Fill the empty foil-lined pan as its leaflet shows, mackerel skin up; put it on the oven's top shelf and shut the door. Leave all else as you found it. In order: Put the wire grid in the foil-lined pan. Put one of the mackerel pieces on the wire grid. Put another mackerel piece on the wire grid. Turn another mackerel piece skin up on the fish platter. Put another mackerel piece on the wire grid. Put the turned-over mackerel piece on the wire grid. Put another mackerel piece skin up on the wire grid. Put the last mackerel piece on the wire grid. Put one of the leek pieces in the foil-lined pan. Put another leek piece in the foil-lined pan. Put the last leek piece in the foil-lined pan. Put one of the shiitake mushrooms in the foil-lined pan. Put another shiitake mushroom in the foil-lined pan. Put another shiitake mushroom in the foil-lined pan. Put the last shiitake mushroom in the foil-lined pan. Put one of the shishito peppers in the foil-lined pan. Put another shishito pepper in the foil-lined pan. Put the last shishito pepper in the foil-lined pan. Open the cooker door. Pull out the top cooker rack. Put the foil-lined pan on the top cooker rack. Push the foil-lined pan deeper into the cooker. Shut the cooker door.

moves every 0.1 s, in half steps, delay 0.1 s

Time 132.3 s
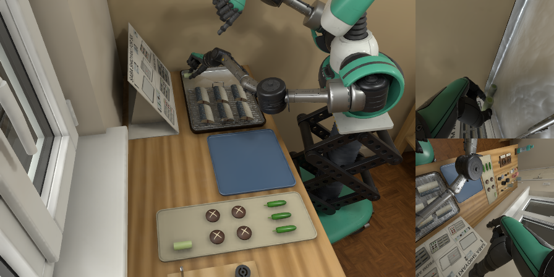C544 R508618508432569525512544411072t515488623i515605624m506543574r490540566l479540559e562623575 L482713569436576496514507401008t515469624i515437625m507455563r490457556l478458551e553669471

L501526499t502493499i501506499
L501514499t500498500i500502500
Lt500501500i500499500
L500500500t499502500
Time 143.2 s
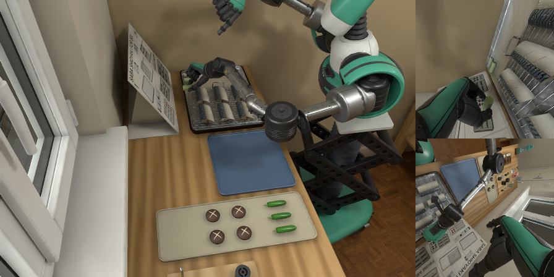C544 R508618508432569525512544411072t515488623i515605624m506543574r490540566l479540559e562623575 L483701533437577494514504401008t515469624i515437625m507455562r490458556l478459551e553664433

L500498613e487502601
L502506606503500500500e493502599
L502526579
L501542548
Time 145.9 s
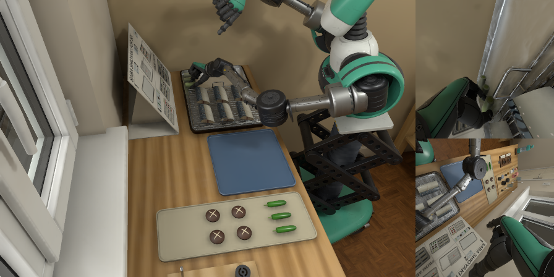C544 R508618508432569525512544411072t515488623i515605624m506543574r490540566l479540559e562623575 L484718559435576497513507401013t515472624i515434625m507455562r490458556l478459551e552673460

L500482500i500498500m499501509l500501504
L500462500m499500505
L500440500m499499504r500500502l500500502
L500428500m500500502r500500502e492462494
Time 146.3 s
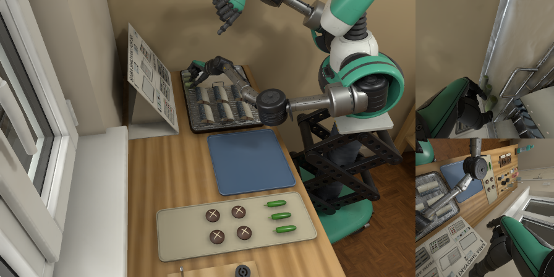C544 R508618508432569525512544411072t515488623i515605624m506543574r490540566l479540559e562623575 L484714559435576497513507401015t515474624i515432625m506457571r490460562l478460555e551672460

L500432500m500500502e493462495
L500448500m500500502r500500502l501500502
L501470501r500500502
Lr500500502
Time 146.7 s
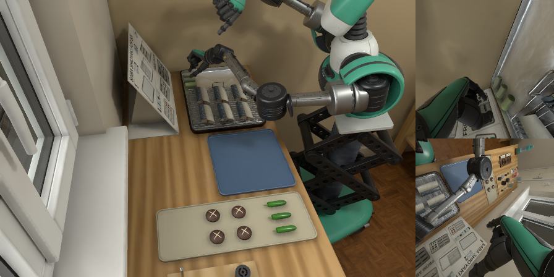C544 R508618508432569525512544411072t515488623i515605624m506543574r490540566l479540559e562623575 L484702559435576497513507401015t515474624i515431625m506457573r490460564l478460557e550665459

Ll500500501
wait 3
Lt500505501i499494501
Lt500517502i499482502
Lt500529501i500474501
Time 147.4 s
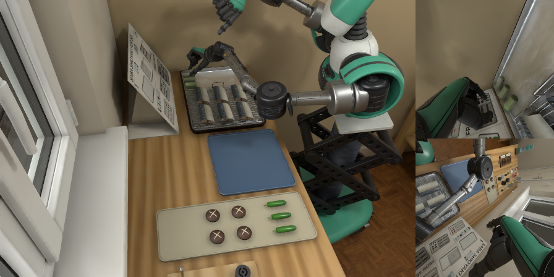C544 R508618508432569525512544411072t515488623i515605624m506543574r490540566l479540559e562623575 L484700559435576497513507401015t515474624i515431625m506457574r490460566l478460559e550665459

Lt501530499i501474498
Lt501522497i501482496
hold
hold
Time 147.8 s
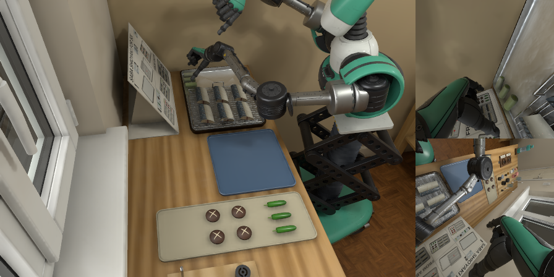C544 R508618508432569525512544411072t515488623i515605624m506543574r490540566l479540559e562623575 L484700559435576497513507401066t515509624i515399625m506457574r490460566l478460559e550665459

hold
hold
B499499501
B492494503
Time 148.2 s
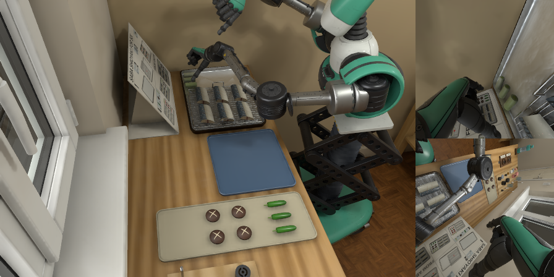C544 R508618508432569525512544411072t515488623i515605624m506543574r490540566l479540559e562623575 L484700559435576497513507401070t515513623i515398625m506457574r490460566l478460559e550665459

B480485507
B469477511
B464472514
B463472514
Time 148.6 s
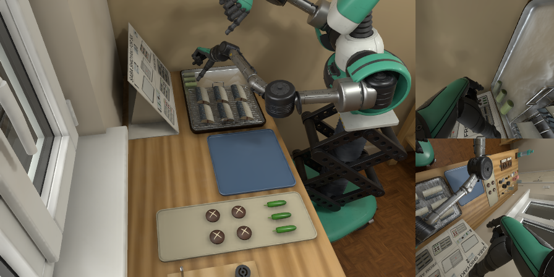C544 R516619511432569524514544411072t515488623i515605624m506543574r490540566l479540559e568623579 L491701561436576495516507401070t515513623i515398625m506457574r490460566l478460559e558665462

B467475513
B476482509
B488491505
hold
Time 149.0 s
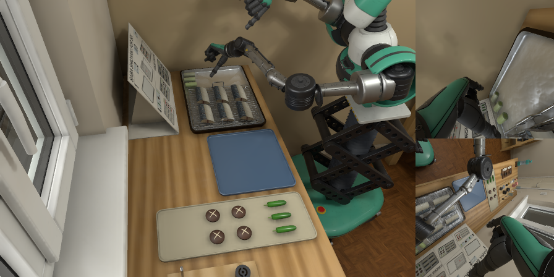C544 R530618516430569521516544412072t515488623i515605624m506543574r490540566l479540559e579623586 L503700566435576493519507402070t515513623i515398625m506457574r490460566l478460559e573665469

hold
hold
hold
hold
